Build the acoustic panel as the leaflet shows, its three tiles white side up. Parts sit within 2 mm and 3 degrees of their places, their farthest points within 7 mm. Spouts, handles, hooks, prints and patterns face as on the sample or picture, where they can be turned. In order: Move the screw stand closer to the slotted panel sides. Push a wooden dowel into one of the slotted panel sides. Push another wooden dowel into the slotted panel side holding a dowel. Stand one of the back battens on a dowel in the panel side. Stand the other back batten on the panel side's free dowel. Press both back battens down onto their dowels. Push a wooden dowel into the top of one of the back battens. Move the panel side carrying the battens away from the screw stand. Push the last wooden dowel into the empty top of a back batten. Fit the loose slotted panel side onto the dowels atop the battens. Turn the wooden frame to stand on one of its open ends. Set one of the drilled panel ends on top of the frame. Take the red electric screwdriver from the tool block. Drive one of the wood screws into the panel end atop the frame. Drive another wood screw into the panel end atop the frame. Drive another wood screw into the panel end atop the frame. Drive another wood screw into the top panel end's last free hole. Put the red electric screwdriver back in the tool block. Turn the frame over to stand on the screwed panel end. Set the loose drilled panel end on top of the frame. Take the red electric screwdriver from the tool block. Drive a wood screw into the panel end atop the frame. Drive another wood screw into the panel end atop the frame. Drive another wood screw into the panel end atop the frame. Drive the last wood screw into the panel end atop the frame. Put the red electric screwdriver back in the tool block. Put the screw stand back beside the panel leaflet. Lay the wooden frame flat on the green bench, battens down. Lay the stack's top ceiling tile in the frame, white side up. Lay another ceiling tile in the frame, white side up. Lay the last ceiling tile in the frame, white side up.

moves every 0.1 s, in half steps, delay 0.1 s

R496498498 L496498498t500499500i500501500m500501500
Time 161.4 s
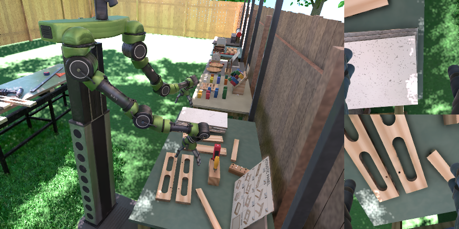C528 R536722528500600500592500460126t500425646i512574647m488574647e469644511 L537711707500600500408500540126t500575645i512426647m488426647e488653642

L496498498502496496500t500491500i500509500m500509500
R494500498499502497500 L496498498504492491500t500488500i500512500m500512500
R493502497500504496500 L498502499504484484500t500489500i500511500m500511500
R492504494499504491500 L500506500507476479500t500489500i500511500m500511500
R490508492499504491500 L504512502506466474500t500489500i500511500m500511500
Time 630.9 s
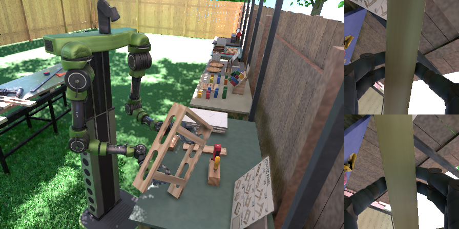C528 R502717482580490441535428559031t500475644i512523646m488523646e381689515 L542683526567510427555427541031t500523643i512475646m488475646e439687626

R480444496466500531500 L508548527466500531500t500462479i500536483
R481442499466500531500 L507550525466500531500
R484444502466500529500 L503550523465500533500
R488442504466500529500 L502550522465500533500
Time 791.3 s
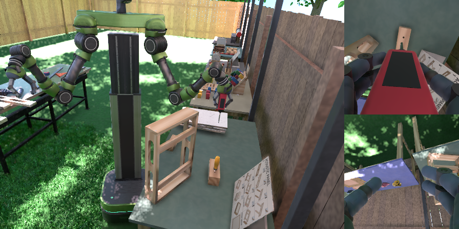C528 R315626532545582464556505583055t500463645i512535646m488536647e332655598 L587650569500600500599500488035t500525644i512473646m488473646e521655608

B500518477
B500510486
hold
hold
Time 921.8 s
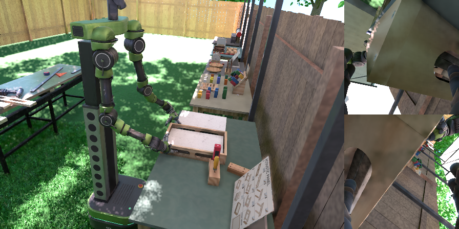C528 R514749610537526589448426543126t500426646i512573647m488573647e409678569 L520757683503531405593533514126t500575646i512426646m488427646e453676691

R502498516 L495500481
R502500512 L496500488
L499500491t500499500
R500500500 L501500498t500498500
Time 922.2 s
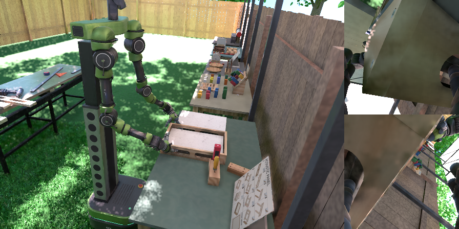C528 R514749612538526589449426544126t500424645i512573647m488573647e409678569 L519757681504532405593532515126t500576645i512426646m488427646e451676689

R500500496 L503500503
R498500488 L502498510
R497498486t500502501 L503498514t500498501
R495498487
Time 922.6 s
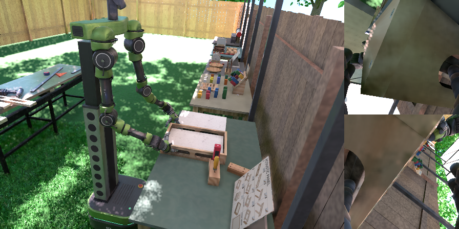C528 R515749611538526589448426544126t500425645i512573647m488573647e410678569 L520757681504531405593533515126t500575645i512426646m488427646e452676690

R495498491
Rt500500499 Lt500501500
hold
Rt500499500
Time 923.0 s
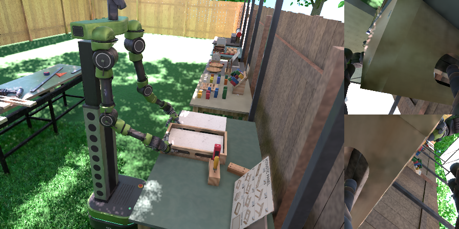C528 R514749610537526589448426543126t500426646i512573647m488573647e409678569 L520757683504531405593533514126t500574646i512426646m488427646e453676691

Rt500499500
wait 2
R498498506 L496498494
R497498512 L493498486
R499498517 L492498482
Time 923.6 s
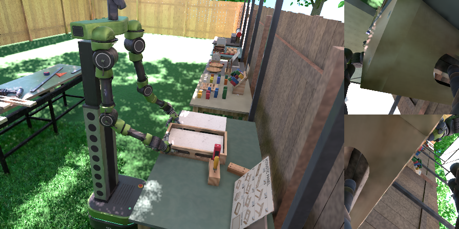C528 R514749610537526589448426543126t500425645i512573647m488573647e409678569 L520757682504531405593533514126t500575646i512426646m488427646e453676691

R499500517 L492498482
R502500512
L498500490t500499500
Rt500502501
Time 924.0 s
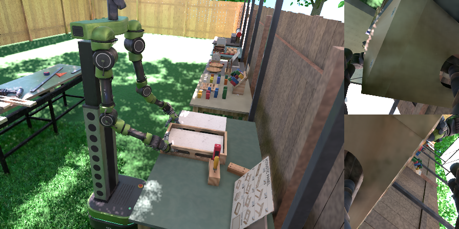C528 R514749612538526589449426544126t500424645i512573647m488573647e409678569 L519757681504532405593532515126t500577645i512426646m488427646e451676689

Lt500497501
Rt500503501
Rt500504502 Lt500497501
Lt500496501
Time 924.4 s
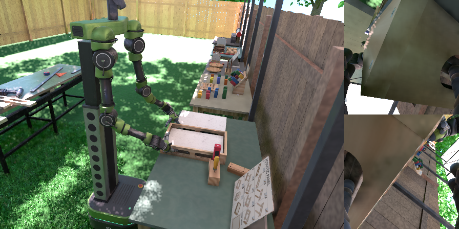C528 R514749612538527588449426544126t500424645i512573647m488573647e409678569 L520757680505532405593532516126t500576645i512426646m488427646e451676689

R500498504t500504502 Lt500496502
hold
Rt500504502
Rt500505502 Lt500496502
hold
R502498505 L499498493
Rt500505502 Lt500495502
hold
R500498504t500505502
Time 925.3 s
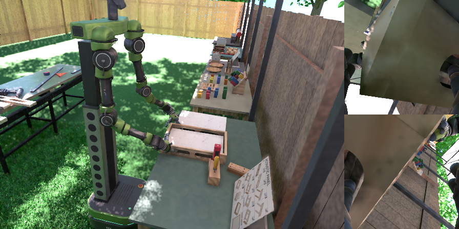C528 R515749612538527588449426545126t500425645i512573647m488573647e410678569 L520757680505532405593532516126t500575645i512426646m488427646e451676689

hold
Rt500506502
hold
Lt500494502
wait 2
R497498501 L495498496
R496498498 L496498498
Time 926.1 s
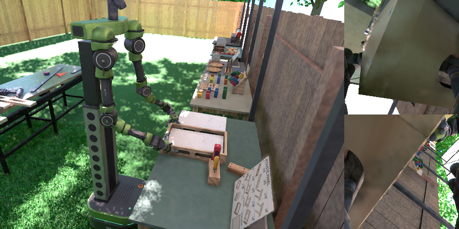C528 R515749612538527588449426544126t500425645i512573647m488573647e410678569 L520757681505532405593532516126t500575645i512426646m488427646e451676689

R497498497t500506503 L497498501
R496498494 L498498504
R495498491t500506502 L500498506t500495502
R496496488 L501498509
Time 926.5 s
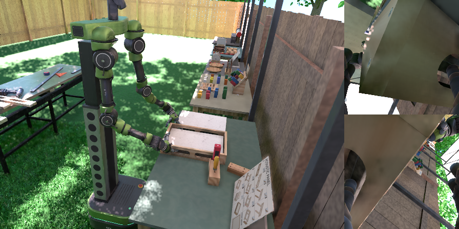C528 R515749611538526589449426544126t500427647i512573647m488573647e410678569 L520757681504532405593533515126t500573646i512426646m488427646e452676690

R496498490t500504501 L499498508
Rt500501500 Lt500499501
Rt500497499 Lt500502499
Rt500495499 Lt500504498
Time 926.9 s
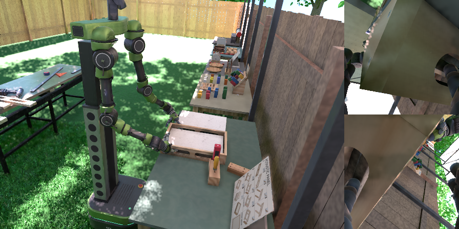C528 R514749610538526589448426543126t500430647i512573647m488573647e410678569 L520757682504531405593533514126t500571647i512426646m488427646e453676691

Rt500495499
Lt500503499
R498498499t500499499
R498498504 L498498495
R500498506 L497498492
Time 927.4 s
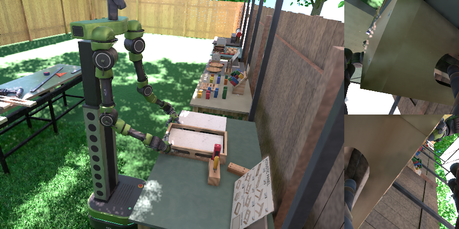C528 R514749610537526589448426543126t500425646i512573647m488573647e410678569 L520757682504531405593533514126t500575645i512426646m488427646e453676691

R500498511 L496498488
R500498511 L495500487
R500498511 L495500487
R501500509 L495498487
